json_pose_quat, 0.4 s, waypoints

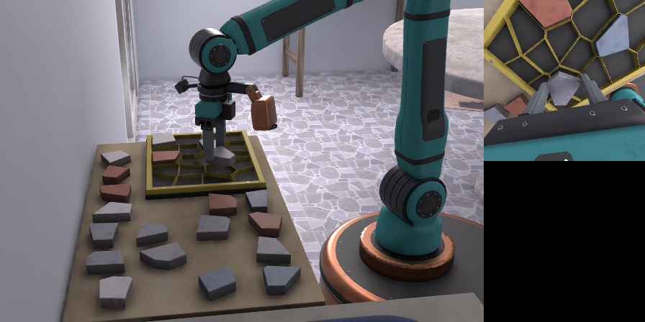R 585 201 866, 0 0 -100, -33 -94 0, 63. Camera 548 1505 1423, -2 -91 -41, -100 2 -1
{"arm": {"position": [0.585, 0.201, 0.866], "rotation": [0.001, 0.986, -0.167, 0.002], "gripper": 0.063}}

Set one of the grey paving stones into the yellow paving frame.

{"arm": {"position": [0.586, 0.202, 0.863], "rotation": [0.001, 0.986, -0.168, 0.001], "gripper": 0.059}}
